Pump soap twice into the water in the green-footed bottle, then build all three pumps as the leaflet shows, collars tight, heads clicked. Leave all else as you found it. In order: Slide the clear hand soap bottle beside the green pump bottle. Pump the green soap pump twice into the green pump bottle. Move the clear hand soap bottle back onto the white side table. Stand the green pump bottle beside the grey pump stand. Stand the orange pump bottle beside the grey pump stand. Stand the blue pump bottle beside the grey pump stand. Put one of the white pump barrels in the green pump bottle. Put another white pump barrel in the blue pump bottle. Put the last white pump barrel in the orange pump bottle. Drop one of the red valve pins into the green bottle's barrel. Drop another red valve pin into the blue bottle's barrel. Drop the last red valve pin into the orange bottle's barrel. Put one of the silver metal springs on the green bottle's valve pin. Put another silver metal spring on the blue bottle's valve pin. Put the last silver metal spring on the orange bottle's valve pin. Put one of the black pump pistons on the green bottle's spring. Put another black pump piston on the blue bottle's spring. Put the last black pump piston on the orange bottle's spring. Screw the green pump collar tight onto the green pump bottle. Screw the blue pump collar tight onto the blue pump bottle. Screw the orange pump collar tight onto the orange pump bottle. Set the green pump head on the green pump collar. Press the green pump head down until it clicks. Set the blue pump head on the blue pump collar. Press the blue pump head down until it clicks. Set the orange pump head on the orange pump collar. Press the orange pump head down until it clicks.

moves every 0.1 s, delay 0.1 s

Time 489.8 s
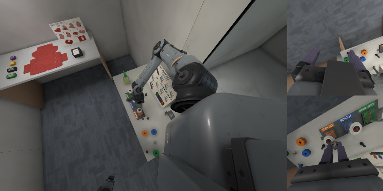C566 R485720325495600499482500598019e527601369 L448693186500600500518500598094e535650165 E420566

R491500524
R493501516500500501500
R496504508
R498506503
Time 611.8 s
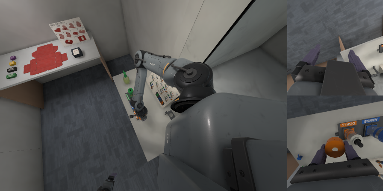C566 R493726298500600500451500587056e498606357 L448693186500600500518500598094e535650165 E420566

R496488519500483500500e510485513
R496491519501483500500e514490512
R496494520501482500500
R496498520500482500500
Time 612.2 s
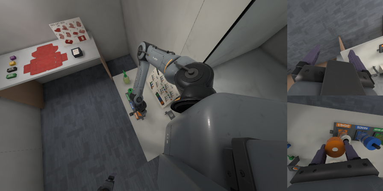C566 R491720306500600500430500571056e503600363 L448693186500600500518500598094e535650165 E420566

R495500519500483500500e510492508
R496500519500483500500e513495507
R497500519500483500500e511494507
R496498516500485500500
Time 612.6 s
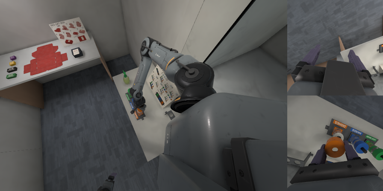C566 R490720315500600500413500550056e508596367 L448693186500600500518500598094e535650165 E420566

R496496512500489500500
R498498506500494500500
R500502503
R501503501
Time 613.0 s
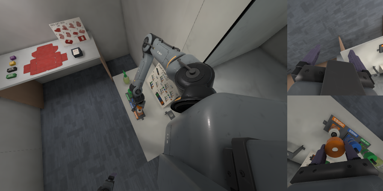C566 R488718320500600500406500534056e510593368 L448693186500600500518500598094e535650165 E420566

R501502500
R500501500
hold
hold
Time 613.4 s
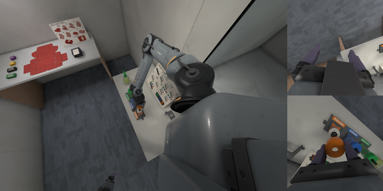C566 R489719321500600500406500534056e510594368 L448693186500600500518500598094e535650165 E420566

R498505493
R496509487
R496510487500499500500
R498510492
